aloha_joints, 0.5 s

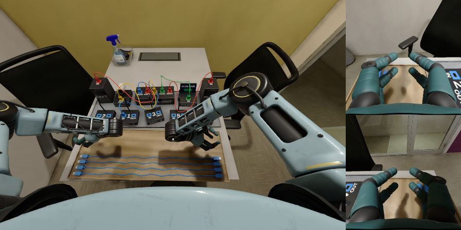R joints 84 -1 -136 91 -91 109 97, 345 -197 127, 0 -91 -42, -100 0 0, 23, tips 19 -20 131, 19 20 131, -19 20 131, -19 -20 131. L joints 83 50 -134 108 45 -108 -105, 362 449 126, 0 91 -42, 100 -1 -1, 22, tips 19 19 131, 19 -19 131, -19 -20 131, -19 20 131. Torso joints 752. Base. Head 0 57. Camera 133 3 687, 53 0 -85, 0 -100 0
[1.444, 0.875, -2.345, 1.877, 0.785, -1.883, -1.833, 0.20, 0.019, 0.019, 0.131, 0.019, -0.019, 0.131, -0.019, -0.020, 0.131, -0.019, 0.020, 0.131, 1.470, -0.015, -2.369, 1.593, -1.594, 1.906, 1.688, 0.21, 0.019, -0.020, 0.131, 0.019, 0.020, 0.131, -0.019, 0.020, 0.131, -0.019, -0.020, 0.131, 0.752, 0.000, 0.000, 0.000, -0.002, 1.000]

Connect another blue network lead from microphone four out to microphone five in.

[1.438, 0.859, -2.340, 1.846, 0.792, -1.870, -1.850, 0.20, 0.019, 0.019, 0.131, 0.019, -0.019, 0.131, -0.019, -0.020, 0.131, -0.019, 0.020, 0.131, 1.465, -0.019, -2.372, 1.563, -1.600, 1.903, 1.659, 0.21, 0.019, -0.020, 0.131, 0.019, 0.020, 0.131, -0.019, 0.020, 0.132, -0.019, -0.020, 0.132, 0.752, -0.069, -0.005, 0.002, -0.001, 1.000]
